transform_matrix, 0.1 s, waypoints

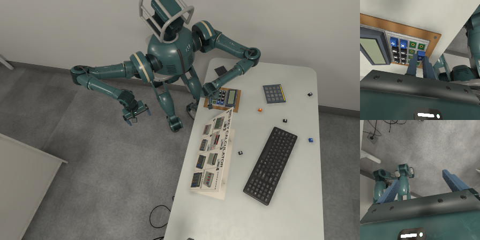R 277 -365 186, 0 0 -100, 0 -100 0, 110. L 313 94 61, -27 26 -93, -70 -71 0, 15. Base. Camera 895 -316 1134, -45 13 -88, 49 87 -12
right matrix: 1.000 -0.001 0.002 0.277 -0.001 -1.000 0.000 -0.365 0.002 0.000 -1.000 0.186; gripper: 0.110
left matrix: 0.663 -0.699 -0.269 0.313 -0.650 -0.715 0.257 0.094 -0.372 0.004 -0.928 0.061; gripper: 0.015
base: 0.000 0.000 0.000

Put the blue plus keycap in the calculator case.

left matrix: 0.666 -0.696 -0.269 0.313 -0.647 -0.718 0.255 0.094 -0.370 0.005 -0.929 0.050; gripper: 0.012
